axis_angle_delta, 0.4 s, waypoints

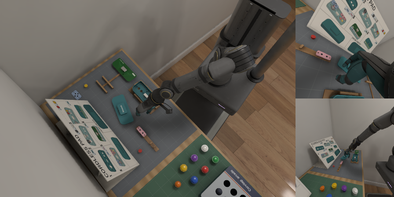R 469 -166 70, 1 0 -100, 81 -58 1, 17, tips 13 18 104, 13 60 105, 5 37 62. Base. Camera 802 76 1275, -31 -21 -93, -61 79 3

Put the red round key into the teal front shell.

position: 12.3 7.8 -1.1; rotation: 0.01 0.02 -1.00 30.4; gripper: 1.8; thumb: 0.0 0.0 0.0; index: 0.0 0.0 0.0; middle: 0.0 0.0 0.1
base: 0.0 0.0 0.0
